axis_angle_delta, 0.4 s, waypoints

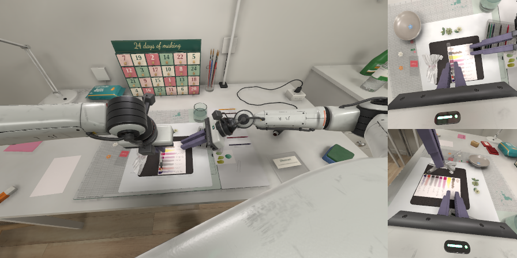R 447 -112 26, 30 77 -56, 93 -36 0, 14. L 427 -13 80, 33 -11 -94, -33 -95 0, 12. Base. Head -22 49. Camera 142 -29 483, 61 -25 -75, -38 -92 0

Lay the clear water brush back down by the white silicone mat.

right position: -0.1 -0.1 -0.2; rotation: -0.80 0.60 0.08 0.9
left position: 0.2 0.4 -0.9; rotation: 0.10 0.92 0.37 0.5; gripper: 0.9
base: -0.1 0.0 0.0
head: 0.2 -0.4
